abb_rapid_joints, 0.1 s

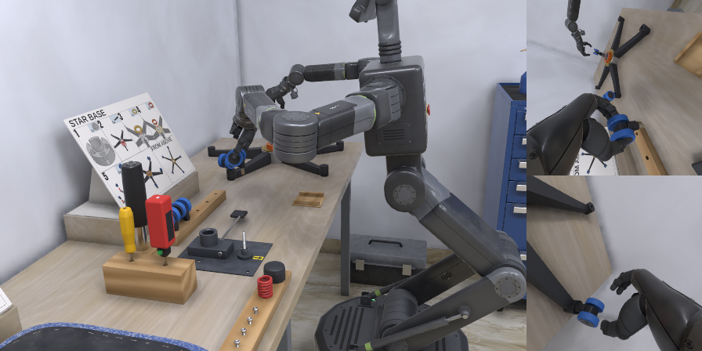R joints 92 75 -90 78 69 -42 -17, 577 -594 141, 18 -49 -85, 95 32 2, 57, tips 14 9 124, 24 82 125, 6 82 125, -10 42 58, -22 40 53. L joints 88 66 -76 123 89 -53 -38, 455 174 180, 45 3 -89, -7 100 0, 41, tips 14 -19 124, 23 -74 125, 6 -75 125, -10 -43 56, -22 -41 51. Torso joints 224. Base. Camera -66 1529 591, 30 -90 -32, -95 -30 -4
T_ROB_R: MoveAbsJ [92.1,75.4,-89.5,77.8,69.1,-41.6,-16.9], vmax, fine, tool0;
T_ROB_R: g_MoveTo 57.4;
T_ROB_R: Set_thumb [14.0,9.4,123.8];
T_ROB_R: Set_index [24.1,81.6,124.9];
T_ROB_R: Set_middle [5.9,81.9,124.7];
T_ROB_R: Set_ring [-10.1,41.8,58.2];
T_ROB_R: Set_little [-22.1,40.4,52.6];
T_ROB_L: MoveAbsJ [87.7,65.8,-75.9,122.8,89.5,-52.6,-38.3], vmax, fine, tool0;
T_ROB_L: g_MoveTo 40.7;
T_ROB_L: Set_thumb [14.0,-18.8,124.1];
T_ROB_L: Set_index [23.4,-74.3,125.2];
T_ROB_L: Set_middle [6.4,-74.8,125.1];
T_ROB_L: Set_ring [-9.8,-42.9,55.6];
T_ROB_L: Set_little [-21.7,-41.3,50.7];
Set_torso [224.3];
Set_base [0.0,0.0,0.0];

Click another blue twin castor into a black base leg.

T_ROB_R: MoveAbsJ [92.1,74.8,-88.4,84.4,68.0,-43.8,-15.4], vmax, fine, tool0;
T_ROB_R: g_MoveTo 59.2;
T_ROB_R: Set_thumb [14.4,9.3,124.0];
T_ROB_R: Set_index [24.0,83.4,124.9];
T_ROB_R: Set_middle [5.8,82.7,124.7];
T_ROB_R: Set_ring [-10.1,41.6,62.8];
T_ROB_R: Set_little [-21.0,39.3,56.9];
T_ROB_L: MoveAbsJ [88.8,66.4,-76.2,124.8,89.2,-52.8,-36.4], vmax, fine, tool0;
T_ROB_L: g_MoveTo 26.2;
T_ROB_L: Set_thumb [16.9,-55.8,112.0];
T_ROB_L: Set_index [21.5,-54.4,120.1];
T_ROB_L: Set_middle [5.7,-55.6,119.0];
T_ROB_L: Set_ring [-10.0,-42.7,55.6];
T_ROB_L: Set_little [-21.3,-41.3,50.8];
Set_base [-0.1,0.0,0.0];
